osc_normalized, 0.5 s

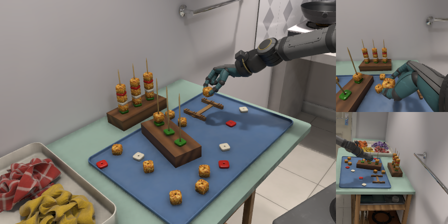R 545 100 140, 6 70 -71, 99 -11 -3, 14, tips 13 20 104, 13 55 105, 6 38 53. Base. Camera -141 634 578, 75 -42 -51, -51 -86 -5

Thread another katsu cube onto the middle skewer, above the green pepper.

[0.001, 0.567, 0.422, 0.008, -0.027, 0.118, 0.99, 0.000, 0.000, 0.000, 0.000, 0.000, 0.000, 0.000, 0.000, 0.000, 0.000, 0.000, 0.000]
